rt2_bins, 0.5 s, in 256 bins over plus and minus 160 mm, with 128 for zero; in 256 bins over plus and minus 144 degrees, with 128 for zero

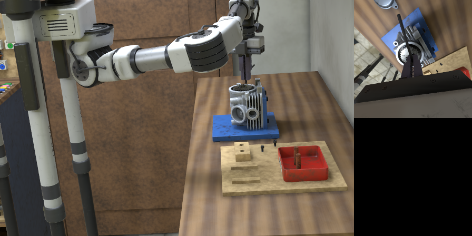R 661 190 176, 0 0 -100, 94 -33 0, 4. Base. Camera 628 -1573 657, -10 94 -32, 99 8 -8

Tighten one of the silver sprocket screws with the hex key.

0 128 128 128 128 128 184 255 128 128 128
